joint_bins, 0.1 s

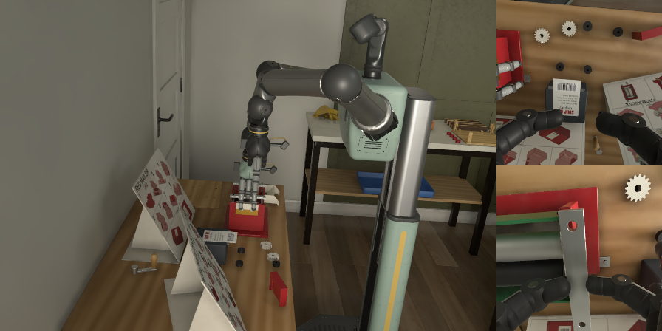R joints 101 -7 -112 87 -70 11 94, 462 91 150, 1 -4 -100, 0 100 -4, 13, tips 0 -17 129, 23 78 145, 0 13 130, -23 78 145. L joints 139 53 -131 123 -75 23 63, 439 299 306, -1 -1 -100, 0 100 -1, 28, tips 0 24 129, 23 -102 129, 0 -22 131, -23 -102 129. Torso joints 813. Base. Camera 448 1793 909, 1 -94 -35, -100 -3 6

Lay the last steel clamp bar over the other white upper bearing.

127 129 127 129 129 127 128 0 128 128 128 128 128 128 128 128 128 128 128 128 128 128 128 128 128 128 128 55 128 128 128 128 128 128 128 128 128 128 128 128 128 128 128 128
